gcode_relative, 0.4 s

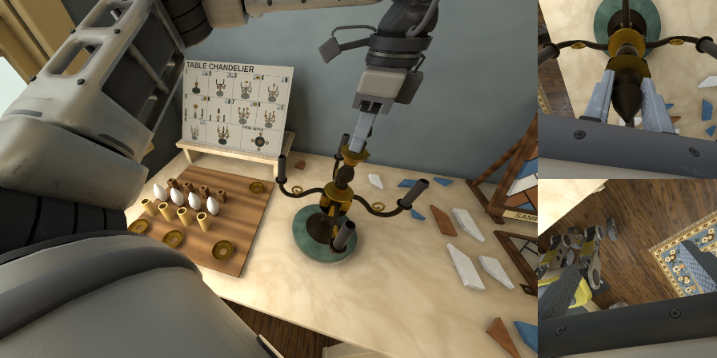R 250 -390 441, 0 0 -100, 0 -100 0, 110. L 437 87 335, 0 0 -100, 100 8 0, 29. Base. Head 36 44. Camera 106 49 510, 58 43 -69, 59 -80 0

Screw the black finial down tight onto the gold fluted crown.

T2 G91 G1 X-0.3 Y0.0 Z-3.2 A0.2 B-0.2 C-5.5 S18.9
